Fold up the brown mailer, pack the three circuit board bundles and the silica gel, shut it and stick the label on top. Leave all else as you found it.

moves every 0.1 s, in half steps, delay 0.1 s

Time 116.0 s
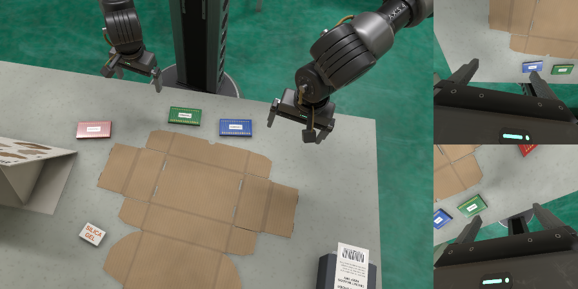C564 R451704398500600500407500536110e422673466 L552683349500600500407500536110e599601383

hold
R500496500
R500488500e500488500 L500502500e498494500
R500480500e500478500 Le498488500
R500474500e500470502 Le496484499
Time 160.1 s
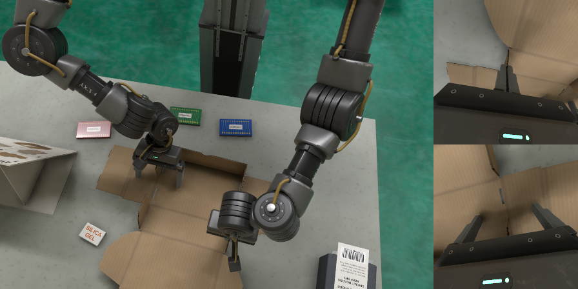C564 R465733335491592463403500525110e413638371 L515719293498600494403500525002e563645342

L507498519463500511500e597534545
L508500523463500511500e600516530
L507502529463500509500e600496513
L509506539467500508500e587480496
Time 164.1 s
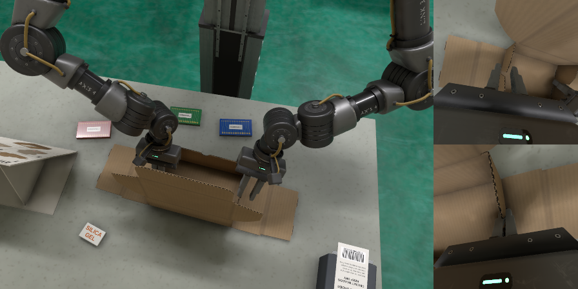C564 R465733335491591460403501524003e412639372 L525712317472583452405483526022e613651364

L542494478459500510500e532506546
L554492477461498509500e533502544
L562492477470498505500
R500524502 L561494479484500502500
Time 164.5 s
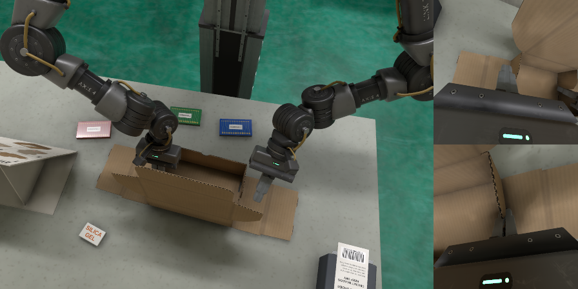C564 R465733335491591460403501524003e412639372 L534710314467567433406484530000e620651371

L559500482496500501500
L558510484513498493500
L559518488528494481500
L557522490537492473500
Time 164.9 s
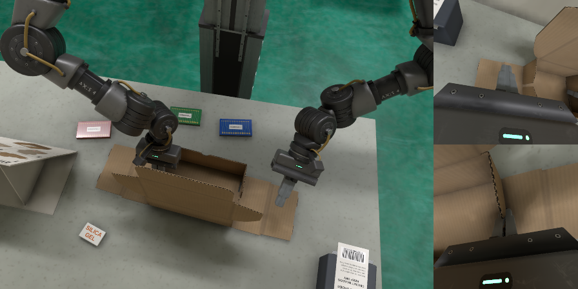C564 R465733335491591460403501524003e412639372 L548711311470567433405487529000e631642370

L548528493537494473500
L540530495535496475500e492476450
L536532497538496477500e473482439
L533538498542496476500e449490426
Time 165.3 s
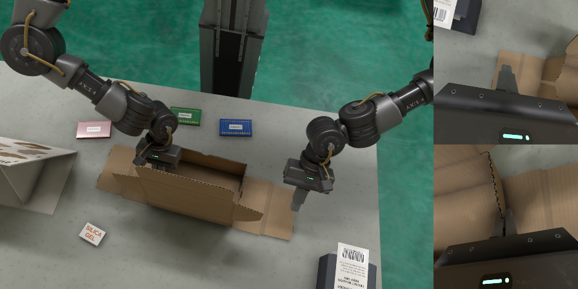C564 R465733335491591460403501524003e412638372 L558716310487586451403498523000e630637360

L529542501543496473500e431498424
L525540502543498473500e421506435
L521538503541498474500e417510446
L515526503530498480500
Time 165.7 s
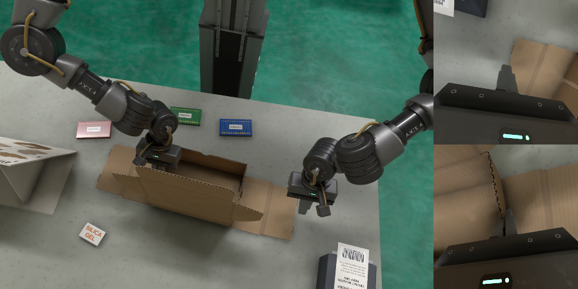C564 R465733335491591460403501524003e412639372 L564724311501597475403507522000e620637349

L504510501514500490500
hold
hold
hold
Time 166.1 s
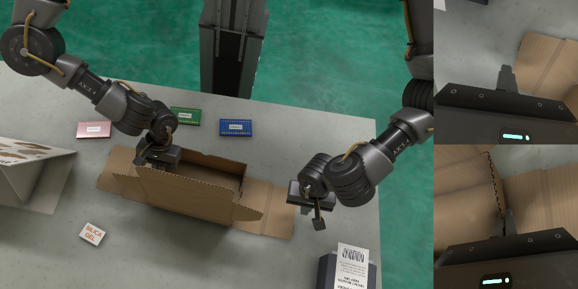C564 R465733335491591459403501524003e412638372 L566727312510599488403512523000e612637344

hold
hold
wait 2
L490528486500502500500
L486550477500504500500
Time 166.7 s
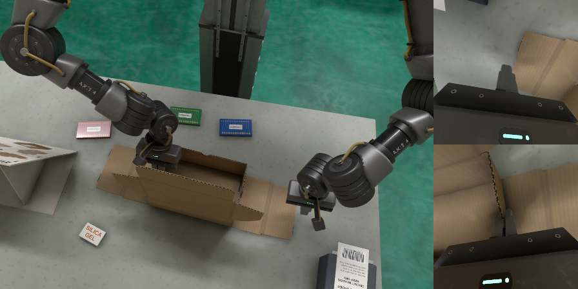C564 R465733335491591459403501524003e412638371 L566727312510599489403512523000e612638344

L488542484500504500500
L492522494
L496510499
L494506499
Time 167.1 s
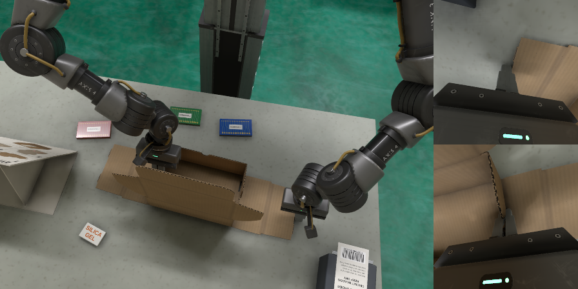C564 R465733335491591459403501524003e412638372 L564734309510599488404512525000e607640344

L488504501
L480504503
L482502502
R499524502
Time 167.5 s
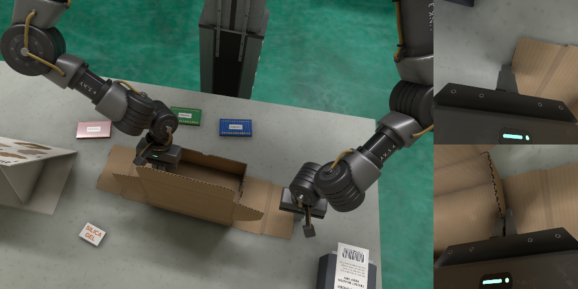C564 R465733335491591459403501524003e412638371 L563734309511599488404513525000e606641344

L484498502
L484492502
L484482500
L482472500
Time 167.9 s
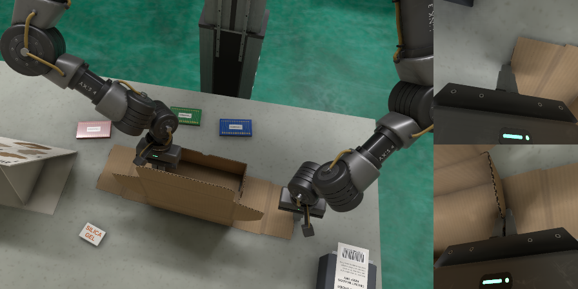C564 R465733335491591459403501524003e412638372 L563733309511599488404514525000e606640344

L472462505
L471462507
L496488499504500509500
L524522490505500513500
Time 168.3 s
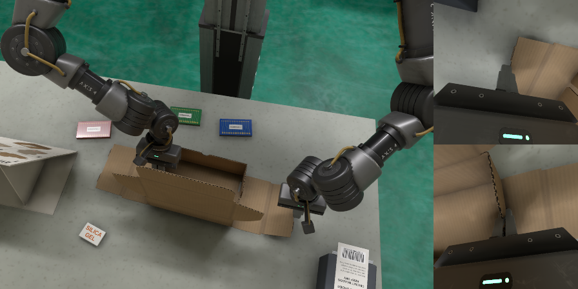C564 R465733335490591459403501524003e412639372 L560726310510599488404513525000e608639343

R500524502 L527542492503500514500
L511544495503500512500
L498530499502500508500
L492516500501500506500
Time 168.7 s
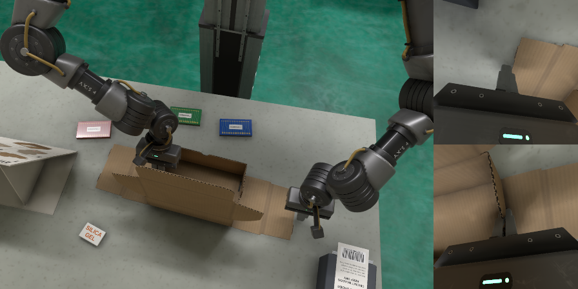C564 R465733335491591459403501524003e412638372 L565733309502600490403505525000e611639346

L486504501502500508500
L484496500502500510500
L484484502506500517500
L478470503508500525500e529484501
